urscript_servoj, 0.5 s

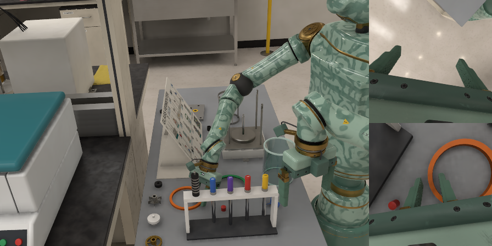R joints 62 18 -94 65 -137 46 12, 560 -69 19, 37 27 -89, 58 -81 -1, 32. L joints 92 70 -72 110 143 -132 9, 411 368 369, 0 1 -100, -99 -17 0, 110. Torso joints 399. Base. Camera 821 1002 982, -18 -85 -50, -97 24 -6
servoj([1.0874, 0.3194, -1.6383, 1.1259, -2.3868, 0.8039, 0.2125]) # right
rq_move(181) # right
servoj([1.6035, 1.2226, -1.2644, 1.9228, 2.4927, -2.3111, 0.1511]) # left
rq_move(0) # left
set_torso([0.399])
set_base([0.000, 0.000, 0.0000])

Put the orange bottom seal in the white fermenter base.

servoj([1.0835, 0.3156, -1.6381, 1.1188, -2.3883, 0.7996, 0.2135]) # right
rq_move(255) # right
set_base([0.000, 0.000, -0.0003])
